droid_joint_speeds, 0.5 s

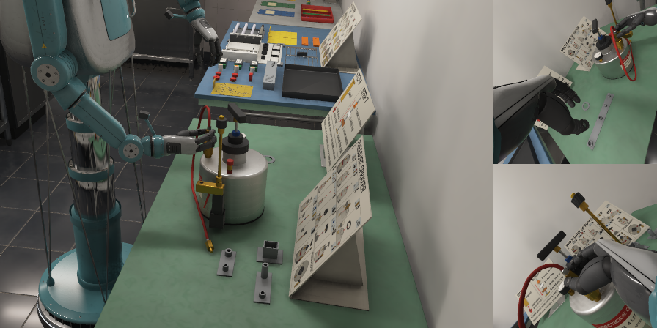R joints -5 -1 -3 52 158 -46 -75, 403 -116 239, 57 82 2, 82 -57 0, 12, tips 16 33 124, 24 59 125, 7 60 125. L joints 35 72 -75 127 27 -40 44, 333 247 339, 0 0 -100, -87 50 0, 39, tips 15 -20 124, 23 -74 126, 6 -74 125. Torso joints 555. Base. Camera 598 -1424 868, -5 88 -48, 99 10 6

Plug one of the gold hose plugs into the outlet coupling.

[0.07, -0.01, 0.02, -0.16, 0.00, -0.09, -0.03, 1.00, 0.000, 0.000, 0.000, 0.000, 0.000, 0.000, 0.000, 0.000, 0.000, 0.00, 0.00, 0.00, 0.00, 0.00, 0.00, 0.00, 0.59, 0.000, 0.000, 0.000, 0.000, 0.000, 0.000, 0.000, 0.000, 0.000, 0.000, 0.000, 0.000, 0.000]
